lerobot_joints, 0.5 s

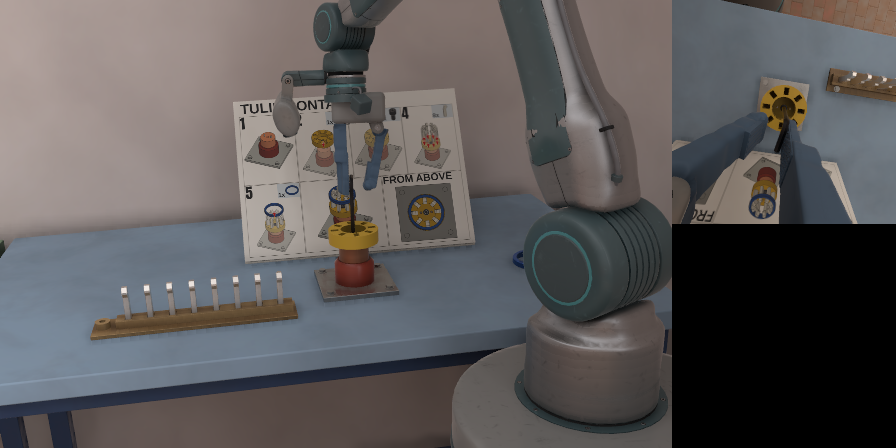R joints -23 17 102 6 69 29, 453 208 159, -16 3 -99, 15 99 1, 22. Torso joints 69. Camera -712 408 491, 94 -14 -32, -16 -99 -4
{"j1.pos": -23.4, "j2.pos": 16.6, "j3.pos": 102.4, "j4.pos": 5.8, "j5.pos": 68.7, "j6.pos": 29.3, "grip.pos": 24, "t1.pos": 68.8}

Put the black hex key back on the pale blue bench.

{"j1.pos": -26.9, "j2.pos": 11.0, "j3.pos": 108.7, "j4.pos": 0.5, "j5.pos": 60.4, "j6.pos": 35.9, "grip.pos": 24, "t1.pos": 68.8}
